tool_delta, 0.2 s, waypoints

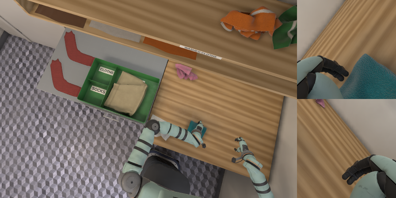R 562 1145 -59, 0 100 0, 24 0 97, 44, tips 13 11 104, 18 67 105, 4 68 105. L 350 1264 49, 0 100 0, -52 0 -85, 71, tips 12 5 103, 17 -79 105, 4 -79 105. Base. Camera 2073, 0 98 21, 100 0 0

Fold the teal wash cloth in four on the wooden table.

R500500500500500500501t500499500i500500500m500500500 L500500500500500500496t501496501i500500500m500499500 B500500500
